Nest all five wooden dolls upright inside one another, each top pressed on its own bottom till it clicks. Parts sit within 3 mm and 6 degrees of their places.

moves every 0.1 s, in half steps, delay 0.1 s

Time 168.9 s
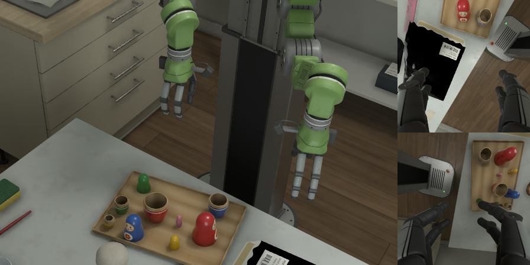C540 R495749570499600493467493406055t518464647i518535646m482535646r482465646e495715646 L570746507495600497513504599126t518574647i518426647m482426647r482574647e573714580

R453516486492482524500e501506506
R448516481491480527500e500508504
R444514477490478530500e500508504
R442512473489476532500e501510506
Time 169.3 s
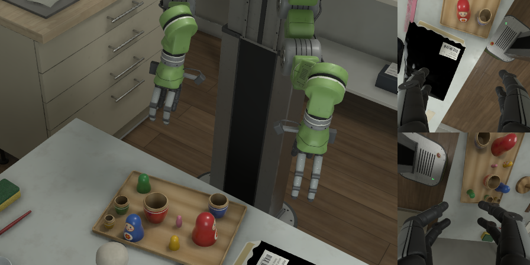C540 R484753565483597486482483403055t518464647i518535646m482535646r482465646e495716647 L570746507495600497513504599126t518574647i518426647m482426647r482574647e573714580

R439508468489472537500e501512506
R437504462488470539500
R437498458487468542500
R439494454486466543500e499512512
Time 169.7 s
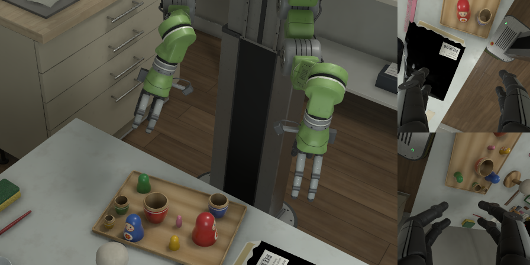C540 R470754557462589473508474404055t518464647i518535646m482535646r482465646e495719648 L570746507495600497513504599126t518574647i518426647m482426647r482574647e573714580

R445490449485464546500e500508513
R453484445486460547500
R460478442484458548500
R469470437483456551500
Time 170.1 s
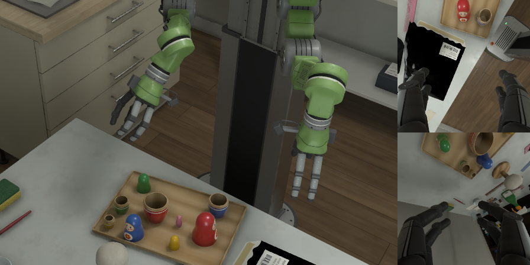C540 R460750545447570453542473413055t518464647i518535646m482535646r482465646e495722650 L570746507495600497513504599126t518574647i518426647m482426647r482574647e573714580

R482470437481456552500e501514515
R496466437482454554500
R510462439482452554500
R522460442481450556500
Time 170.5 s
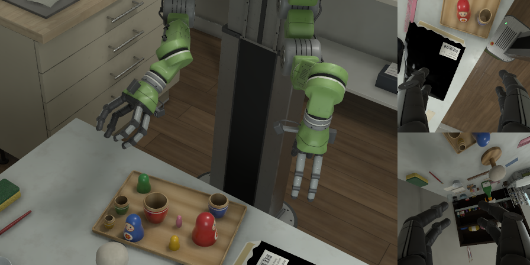C540 R458743531445544429574486434055t518464647i518535646m482535646r482465646e495725652 L570746507495600497513504599126t518574647i518426647m482426647r482574647e573714580

R534460447482450558500
R547462450482448563500
R560466454484448566500
R573472459484448571500
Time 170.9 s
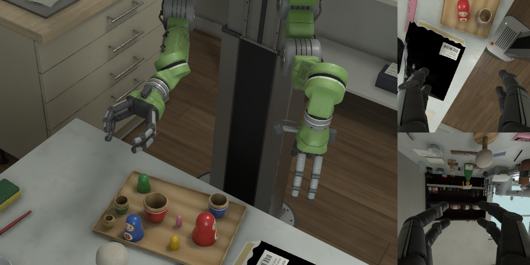C540 R466736521459517411591512460055t518464647i518535646m482535646r482465646e495728654 L570746507495600497513504599126t518574647i518426647m482426647r482574647e573714580

R585476464487448576500
R594476469485448581500
R602470471480448590500
R606464471477448601500
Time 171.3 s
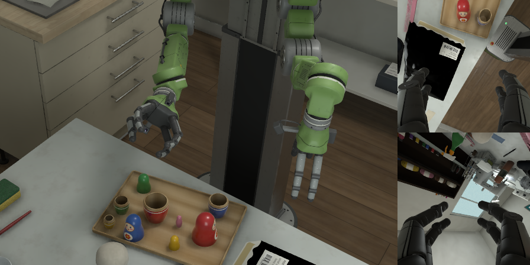C540 R484730513490493401581558488055t518464647i518535646m482535646r482465646e495731653 L570746507495600497513504599126t518574647i518426647m482426647r482574647e573714580

R605464472474452609500
R603474478471454613500e494498447
R596492486471456613500
R586510493470456611500
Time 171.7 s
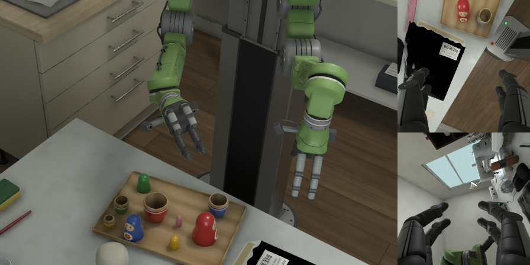C540 R506724508532484407522597491055t518464647i518535646m482535646r482465646e494734645 L570746507495600497513504599126t518574647i518426647m482426647r482574647e573714580

R571530498473458607500
R555544504475458602500
R538556508477458597500
R520562513479456589500
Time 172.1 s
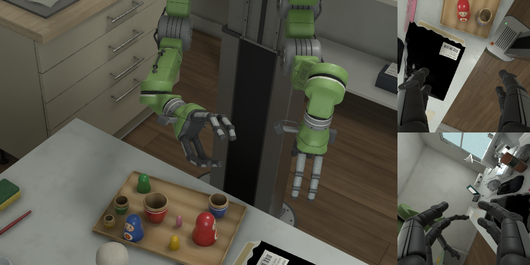C540 R522734508565508425451580466055t518464647i518535646m482535646r482465646e492732632 L570746507495600497513504599126t518574647i518426647m482426647r482574647e573714580

R504564513481458583500e487494451
R490564516485460577500e488496454 Le500498500
R479562517489462572500
R470552517492464564500
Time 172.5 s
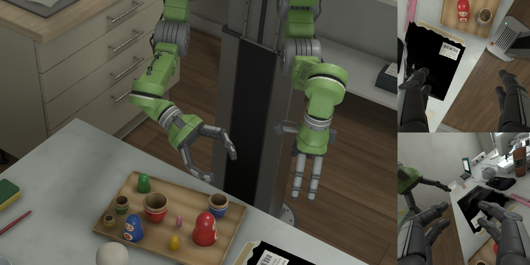C540 R521748511572538442430541441055t518464647i518535646m482535646r482465646e490731623 L570746507495600497513504599126t518574647i518426647m482426647r482574647e573714580

R464548518495466558500
R460544518496468551500
R459538516498470546500
R461532515499474538500
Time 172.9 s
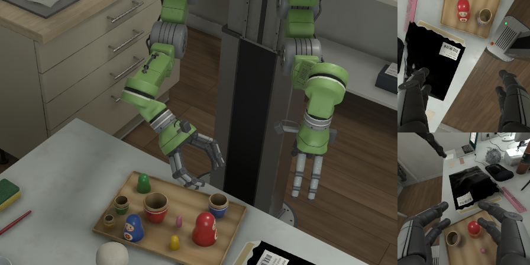C540 R513758515565562456436513424055t518464647i518535646m482535646r482465646e488728617 L570746507495600497513504599126t518574647i518426647m482426647r482574647e573714580

R462522514501478533500
R469518513502482526500
R474510511501486520500
R482508509500490513500
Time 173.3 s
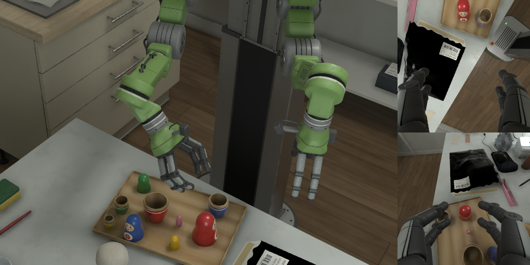C540 R506763517557574465445502416055t518464647i518535646m482535646r482465646e487726614 L570746507495600497513504599126t518574647i518426647m482426647r482574647e573714580

R489502505500496509500
hold
hold
hold
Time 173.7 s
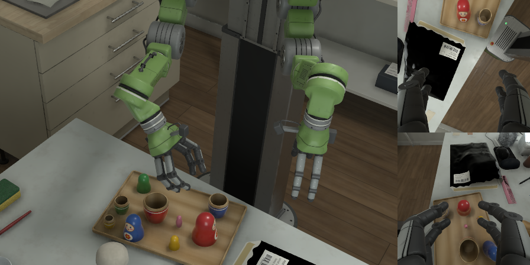C540 R504763517555576466447500415055t518464647i518535646m482535646r482465646e487726614 L570746507495600497513504599126t518574647i518426647m482426647r482574647e573714580

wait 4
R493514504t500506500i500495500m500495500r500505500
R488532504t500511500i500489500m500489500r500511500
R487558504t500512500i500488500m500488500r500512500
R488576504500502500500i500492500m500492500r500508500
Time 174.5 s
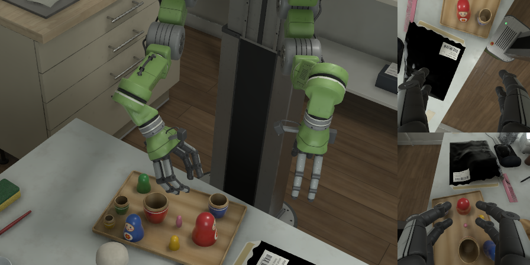C540 R503769517555576466447500415036t518474647i518526646m482526646r482474646e486727614 L570746507495600497513504599126t518574647i518426647m482426647r482574647e573714580

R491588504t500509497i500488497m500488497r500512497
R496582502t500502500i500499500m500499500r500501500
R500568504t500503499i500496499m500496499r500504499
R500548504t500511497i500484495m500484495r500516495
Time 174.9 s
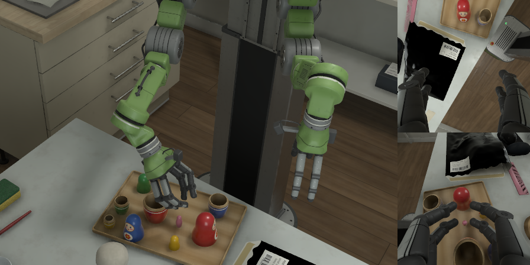C540 R502785517555576466446501416024t518480646i518520645m482520645r482480645e486730614 L570746507495600497513504599126t518574647i518426647m482426647r482574647e573714580

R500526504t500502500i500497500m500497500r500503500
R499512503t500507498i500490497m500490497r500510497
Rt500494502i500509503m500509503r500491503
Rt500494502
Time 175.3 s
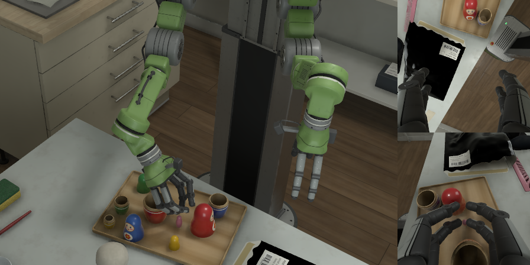C540 R502790518555576466446500416009t518486644i518511644m482511644r482489644e486731614 L570746507495600497513504599126t518574647i518426647m482426647r482574647e573714580

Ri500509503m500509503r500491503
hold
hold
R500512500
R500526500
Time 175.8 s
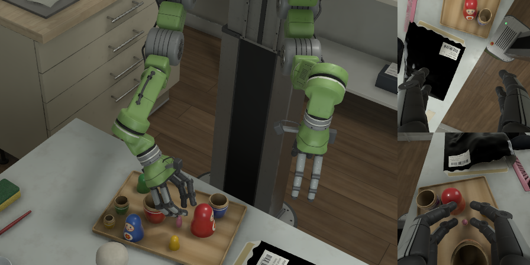C540 R502790518554576465446500416024t518480647i518520646m482520646r482480646e486731613 L570746507495600497513504599126t518574647i518426647m482426647r482574647e573714580

R498532501
R498528501t500503500i500497500m500497500r500503500
R499522503t500505500i500495500m500495500r500505500
R502512504
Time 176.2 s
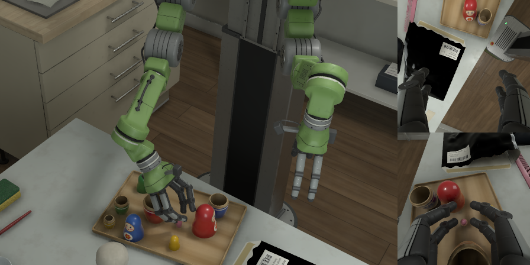C540 R501797517555576466446500416021t518482646i518518647m482518647r482482647e485732612 L570746507495600497513504599126t518574647i518426647m482426647r482574647e573714580

Rt500505500i500495500m500495500r500505500
Rt500505500i500495500m500495500r500505500
R498498501t500505500i500495500m500495500r500505500
Rt500505500i500495500m500499500r500501500
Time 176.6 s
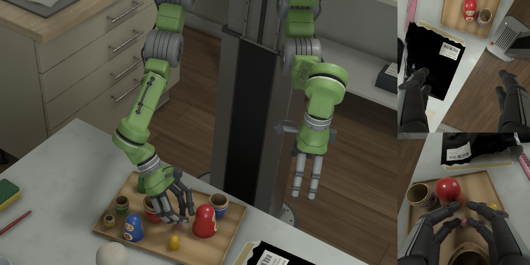C540 R502798517554576466446500416010t518488646i518513647m482514647r482487647e485732612 L570746507495600497513504599126t518574647i518426647m482426647r482574647e573714580

Rt500505500i500495500
Rt500505500i500495500m500500499r500500499
Rt500500499i500499500m500497499r500503499
Rt500502498i500495497m500492497r500508497
